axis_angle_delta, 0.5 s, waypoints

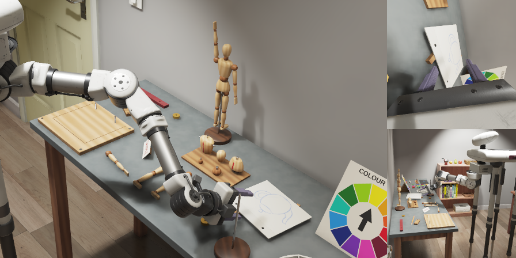R 601 -637 61, 88 -18 -44, 43 -9 90, 67. Base. Camera -373 -1293 1056, 63 56 -54, 69 -72 6

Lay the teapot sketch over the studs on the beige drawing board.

position: 2.7 -0.2 -1.8; rotation: -0.50 -0.19 -0.85 0.1
base: 0.0 0.0 0.0
